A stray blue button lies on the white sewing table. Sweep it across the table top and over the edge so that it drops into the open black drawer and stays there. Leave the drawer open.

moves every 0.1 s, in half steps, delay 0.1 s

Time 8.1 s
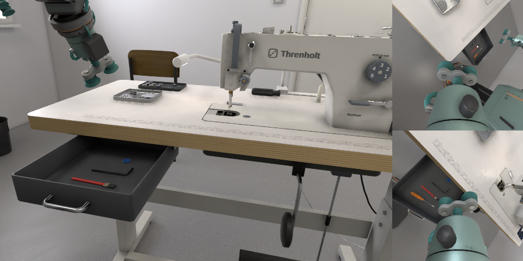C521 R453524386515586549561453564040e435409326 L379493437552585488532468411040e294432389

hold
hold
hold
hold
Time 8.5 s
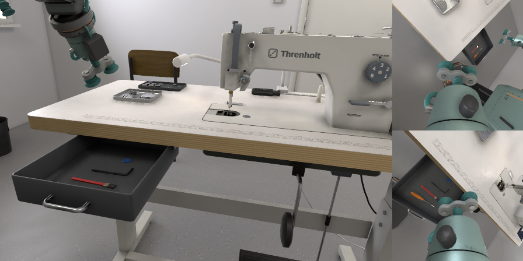C521 R453524386515586549561453564040e435409326 L380493437552585488532468411040e294432389

hold
hold
hold
hold
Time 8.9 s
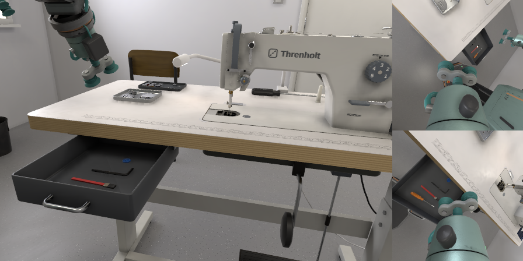C521 R453524386515586549561453564040e435409326 L380493437552585488532468411040e294432389

done
